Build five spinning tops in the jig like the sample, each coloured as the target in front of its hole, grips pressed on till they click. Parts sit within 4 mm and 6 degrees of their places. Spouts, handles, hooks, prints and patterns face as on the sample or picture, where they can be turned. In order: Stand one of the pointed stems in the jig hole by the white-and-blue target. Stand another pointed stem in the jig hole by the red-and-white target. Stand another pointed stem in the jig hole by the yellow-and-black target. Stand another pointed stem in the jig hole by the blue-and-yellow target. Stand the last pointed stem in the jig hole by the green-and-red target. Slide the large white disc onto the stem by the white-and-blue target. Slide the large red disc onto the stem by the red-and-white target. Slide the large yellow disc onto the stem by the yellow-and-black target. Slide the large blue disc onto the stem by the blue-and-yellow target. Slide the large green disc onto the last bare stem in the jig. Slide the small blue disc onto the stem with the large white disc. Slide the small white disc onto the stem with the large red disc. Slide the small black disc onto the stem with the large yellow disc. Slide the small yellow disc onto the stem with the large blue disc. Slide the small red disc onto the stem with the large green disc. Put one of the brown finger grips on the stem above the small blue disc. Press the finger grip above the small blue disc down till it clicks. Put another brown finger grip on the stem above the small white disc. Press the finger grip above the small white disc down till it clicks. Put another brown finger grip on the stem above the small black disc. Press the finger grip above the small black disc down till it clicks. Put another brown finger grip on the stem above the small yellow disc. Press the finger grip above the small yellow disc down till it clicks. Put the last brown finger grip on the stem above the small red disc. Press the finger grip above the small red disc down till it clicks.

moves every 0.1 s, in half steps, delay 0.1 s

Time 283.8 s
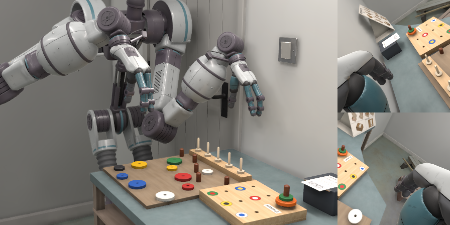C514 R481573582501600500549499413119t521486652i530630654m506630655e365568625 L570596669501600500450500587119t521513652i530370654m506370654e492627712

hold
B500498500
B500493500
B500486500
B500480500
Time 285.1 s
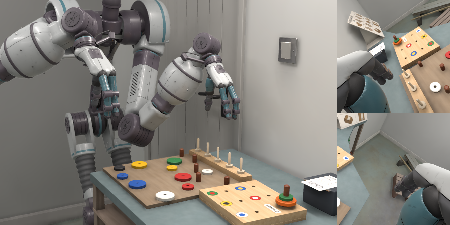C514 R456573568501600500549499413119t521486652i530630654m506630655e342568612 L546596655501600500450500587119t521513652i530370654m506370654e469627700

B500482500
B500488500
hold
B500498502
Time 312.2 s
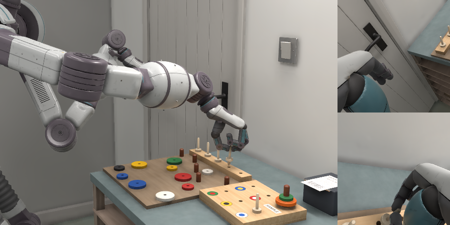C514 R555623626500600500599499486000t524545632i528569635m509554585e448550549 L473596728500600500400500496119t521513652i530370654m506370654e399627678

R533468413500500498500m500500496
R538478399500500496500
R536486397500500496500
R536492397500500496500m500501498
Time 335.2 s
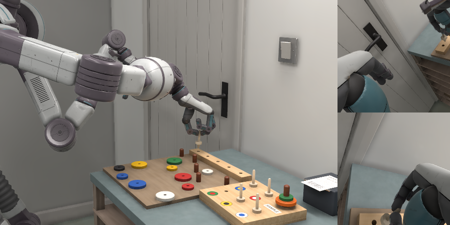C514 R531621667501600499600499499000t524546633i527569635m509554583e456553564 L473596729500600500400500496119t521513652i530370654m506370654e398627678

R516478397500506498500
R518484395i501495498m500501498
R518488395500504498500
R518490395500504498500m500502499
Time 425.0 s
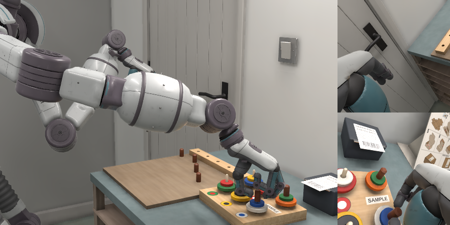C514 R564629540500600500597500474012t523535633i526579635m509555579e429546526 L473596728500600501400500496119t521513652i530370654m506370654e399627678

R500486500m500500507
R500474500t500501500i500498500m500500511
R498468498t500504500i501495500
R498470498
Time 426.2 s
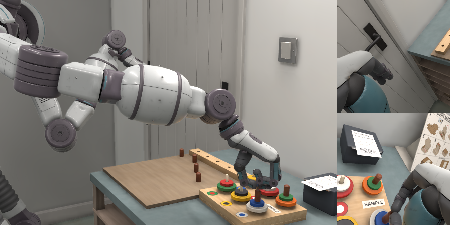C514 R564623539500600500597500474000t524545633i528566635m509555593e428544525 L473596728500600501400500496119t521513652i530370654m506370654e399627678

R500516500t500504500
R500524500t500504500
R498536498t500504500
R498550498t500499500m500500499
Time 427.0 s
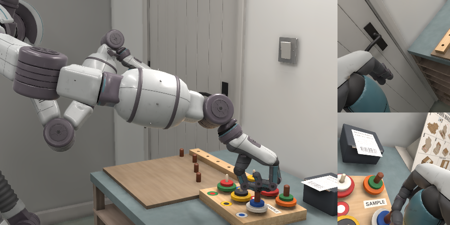C514 R564625540503600501597498474000t524548630i528565632m509554590e428546526 L472596729501600500400501496119t521513652i530370654m506370654e398627678

Rm500500496
R498562494498500506500m500500496
R498562492m500500496
Rm500500496
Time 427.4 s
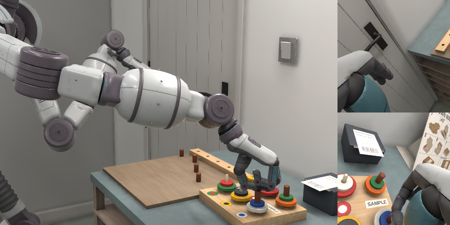C514 R564626541502600501597498474000t523548629i529564631m509554585e429546527 L472596729501600500400501496119t521513652i530370654m506370654e398627678

R496560492
R498548492t501500503i499502503m500500501
R498532492t501493504i498510504m500501505
R496500494t501489504i498515504m500500505
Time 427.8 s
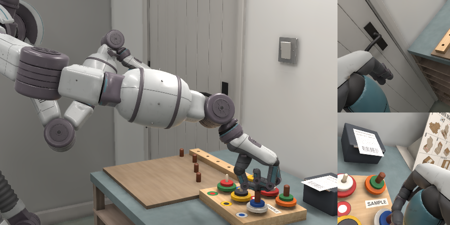C514 R564626541501600500597499474000t523548629i529564631m509554583e429546527 L472597729500600500400501495119t521513652i530370654m506370654e398627678

R494468502t501487505i498515505e488474488
R479458533t500488504i498513504m499500506
R461462571t500496501i499504501
R449488588500498500500t499500500
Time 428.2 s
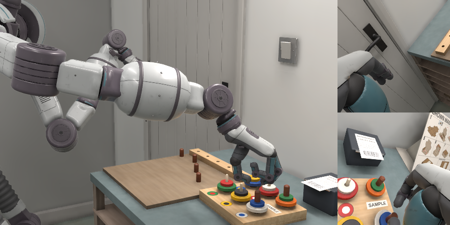C514 R561620545500600500597500474012t524535634i526581636m508554590e427542524 L474596728500600501400500496119t521513652i530370654m506370654e399627678

R451502588t500502500i500498500
R453514588500498502500t500501500
R455516586500498502500i500499500
R453516588
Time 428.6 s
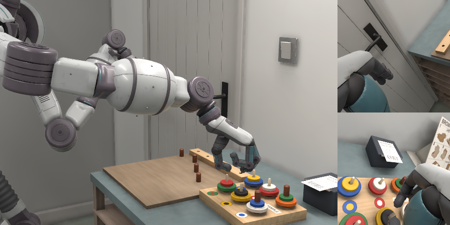C514 R550619565501600500597499476011t524536633i526580636m508555592e423541521 L473596728500600500400500496119t521513652i530370654m506370654e399627678

R451518588502498502500e504504504
R451522588502496502500e508504506
R453524586
R453530586500498502500
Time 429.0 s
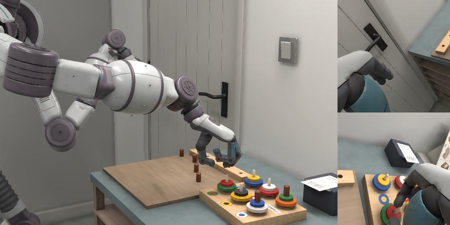C514 R540623584501600500597499477011t524537633i526580636m508555592e423542521 L473596728500600500400500496119t521513652i530370654m506370654e399627678

R455530584
R459532579500498502500
R464536567
R474534545
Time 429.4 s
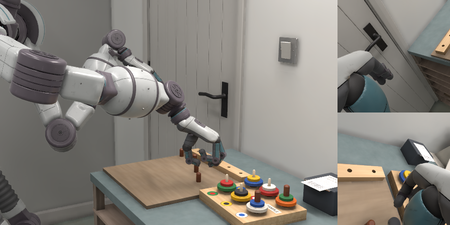C514 R530629601500600500598500478011t524537633i526580636m508555592e426547525 L473596728500600501400500496119t521513652i530370654m506370654e399627678

R487528526
R496516508
hold
R500500500
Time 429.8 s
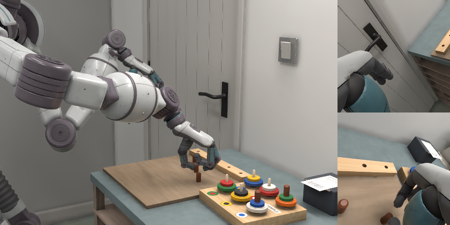C514 R528634606500600500598500478011t524536633i526580636m508555592e428550527 L473596728500600501400500496119t521513652i530370654m506370654e399627678

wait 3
R500502500
R500504500
hold
hold
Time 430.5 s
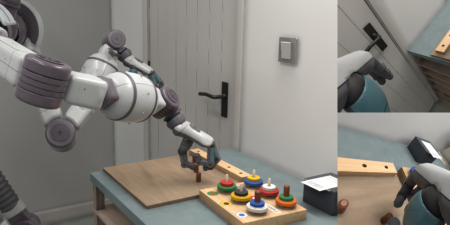C514 R528634606500600500598500478011t524536633i526580636m508555592e428550527 L473596728500600501400500496119t521513652i530370654m506370654e399627678

hold
R500508500
R500518502
R500526502
R500530500i500498500
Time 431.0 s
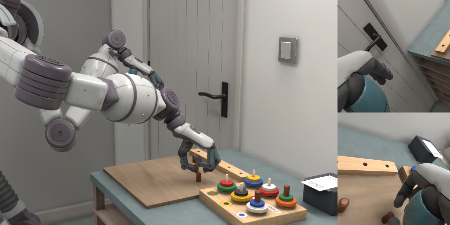C514 R528636606500600500598500478011t524536633i526580636m508555592e429551527 L473596728500600501400500496119t521513652i530370654m506370654e399627678

R500526500t500504500i501495500
R500518500i501495500
R500508500t500504500i501494500
Rt500503500i500495500
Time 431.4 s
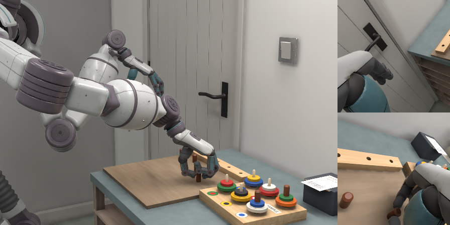C514 R528641607499600500598500478006t524539634i527576636m508555592e429553528 L473596728500600501400500496119t521513652i530370654m506370654e399627678

Rt500498499i500499499
Rt500500498i500498498
Rt501503498i501497498m501500496
Rt501505498i501496498
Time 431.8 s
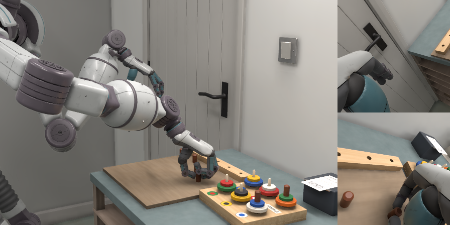C514 R528642607500600500598500478005t524539633i527573635m508555592e429553528 L473596728500600501400500496119t521513652i530370654m506370654e399627678

R500498498m500500496
R502486496t501505499i501495499m500500496e500486498
R508472494m500500496
R529460481i500495498m500500496
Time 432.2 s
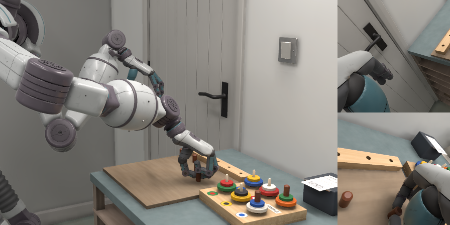C514 R528641606500600500598500478003t524541632i527573635m509555587e429552528 L473596728500600501400500496119t521513652i530370654m506370654e398627678

R545458464t500505498i500494497m500500496
R562452452m500500496
R570456445500502500500
R574462443m500501497
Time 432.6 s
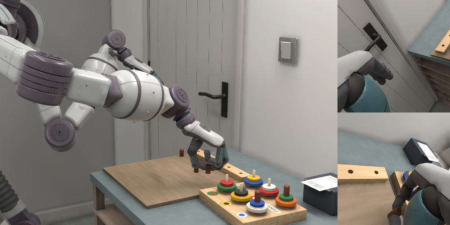C514 R537631599500600500598500478003t524541633i527572635m509555582e429548528 L473596728500600501400500496119t521513652i530370654m506370654e398626678

R576462441500502498500
R576466441500502498500
R576470439500504498500
R578476439
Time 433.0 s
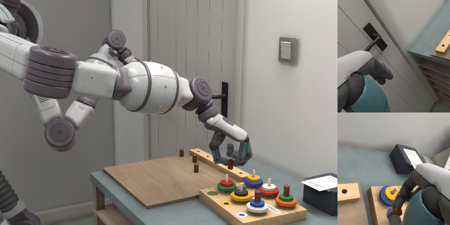C514 R553623586499600500597501477003t524541633i527572635m509556579e433544530 L473596728500600501400500496119t521513652i530370654m506370654e398627678

R578480439
R574486445500502498500
R566492448e533494533
R545506464498502498500
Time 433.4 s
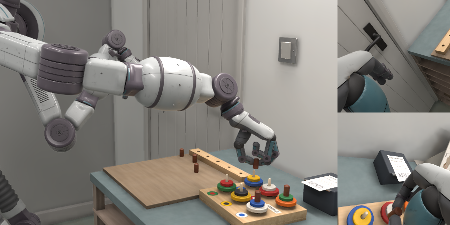C514 R570618573500600501597501475003t524541633i527572635m509556579e439544537 L473596728500600501400500496119t521513652i530370654m506370654e398626678

R527512479
R510512490
hold
hold
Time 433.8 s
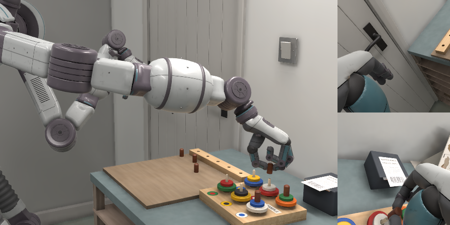C514 R577620567500600500597500475003t524541633i527572635m509556579e443544541 L473596728500600501400500496119t521513652i530370654m506370654e399627678

R500500502
hold
hold
R502514502
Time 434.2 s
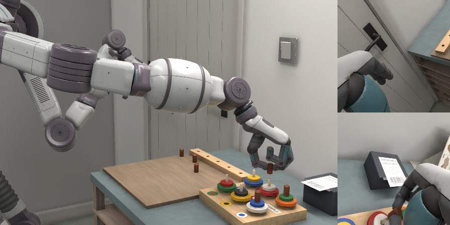C514 R577620568500600500597500474003t524541633i527572635m509556579e443544541 L473596728500600501400500496119t521513652i530370654m506370654e399627678

R502524502
R502528502
R502524500
R500526500
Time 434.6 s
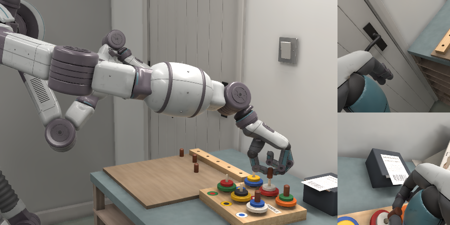C514 R578624568500600500597500474003t524541633i527572635m509556579e444546542 L473596728500600501400500496119t521513652i530370654m506370654e398627678

R498528500t501504499i501496498
R500520500t500501500i500498500
Rt500499500i500501500
hold
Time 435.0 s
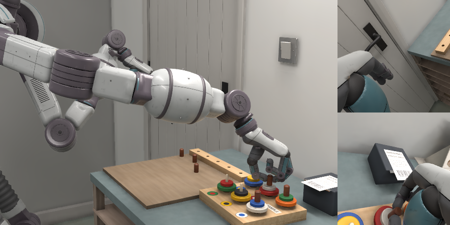C514 R578629568500600500597500474003t524540633i527572635m509556579e444548543 L473596728500600501400500496119t521513652i530370654m506370654e399627678

Rt500499500
R500502500i500501500
Rt500497500i499503500
Rt500495501i499507500m500499504
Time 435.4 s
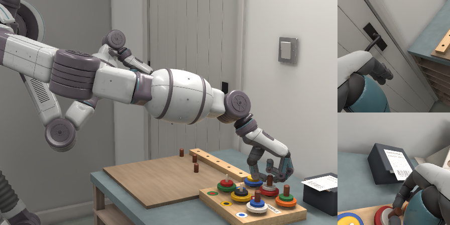C514 R578629568500600500597500474006t524539633i527574635m509556579e444548543 L473596728500600501400500496119t521513652i530370654m506370654e398627678

Rt500496500m500500507
Rt501498500i500503500m500500507
R500496500t501501500m500500507
R500486500t500502500m500499506
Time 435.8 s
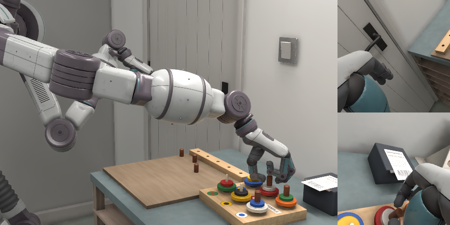C514 R578629568500600500597500474013t524535633i526580636m509555585e444548543 L473596728500600501400500496119t521513652i530370654m506370654e399627678

R500474498t500501500i500498500m500499506
R498468498t500504500i500495500
R494472496t500504500i500495500
R496482498i501495500
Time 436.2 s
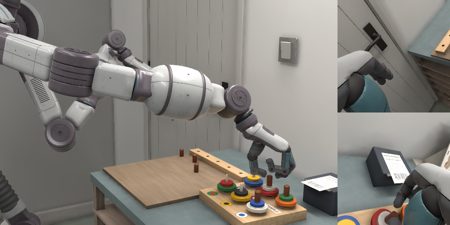C514 R578625568501600500597499474009t524536633i526578636m509554592e444546542 L473596728500600500400500496119t521513652i530370654m506370654e399627678

Rt500503500i501495500
Ri501495500
R500502500t500503500i500495500
R500504500t500504500i500495500
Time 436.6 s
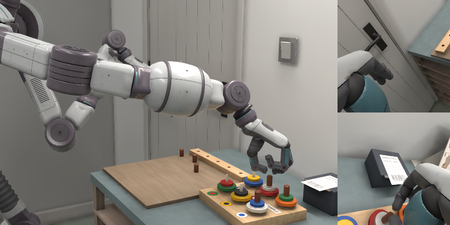C514 R577622568500600500597500474002t524541633i527571636m509554593e443545541 L473596728500600501400500496119t521513652i530370654m506370654e398627678

R500506500t500504500i500495500
R500506500t500504500
R500508500t500504500
R500516500t500505500
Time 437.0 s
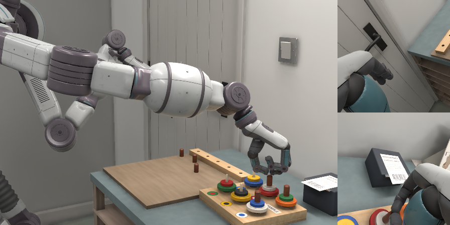C514 R577623568500600500597500474000t524545633i528566636m509554593e443546541 L473596728500600501400500496119t521513652i530370654m506370654e399627678

R500524500t500505500
R498538498t500500499
R498550498500500502500t500501499i500498499m500500499
R500562498t501503499i501496499m500499496
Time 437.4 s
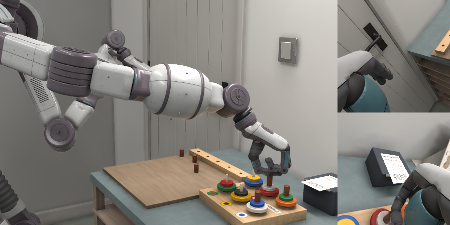C514 R577625568501600500597499474000t524548633i528565634m509554593e443547542 L473596729501600500400501496119t521513652i530370654m506370654e398627678

R498568498t501505500i501495500
Rm500500496
R498566498m500500496
Rm500500496
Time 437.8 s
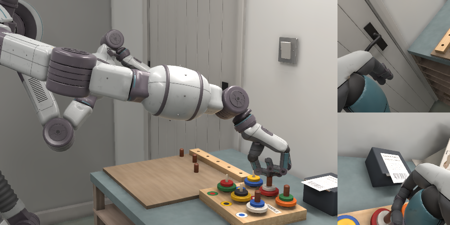C514 R577625568502600501597498474000t524548630i529565632m509553589e444548543 L472596729501600500400501496119t521513652i530370654m506370654e398627678

hold
R498564500t501504501m500500497
R498552500t500500502i499500502m500501500
R498534500t500494503i498509504m500500505
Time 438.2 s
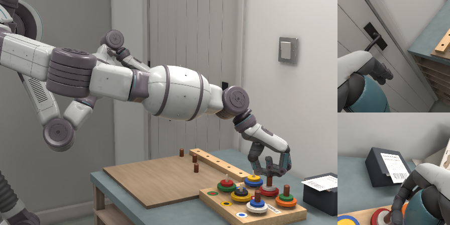C514 R577625568502600501597498474000t524548630i529564631m509554584e444548543 L472596729501600500400501496119t521513652i530370654m506370654e398627678

R496500502t500489504i497515504m500501508
R490468510t500487505i497516505m500500503
R469458537t500489504i498514504m500500503
R445464566500498500500t500496501i499505501m500500503
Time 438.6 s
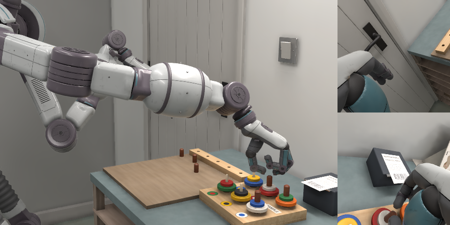C514 R576622569500600500597500474009t524538634i526579635m509554590e443546541 L474597728500600501400500495119t521513652i530370654m506370654e399627678

R433488580500496500500t500500499i500500499
R433504582500496502500t500501499i500498499
R433514580
R435518580500496502500i500499500
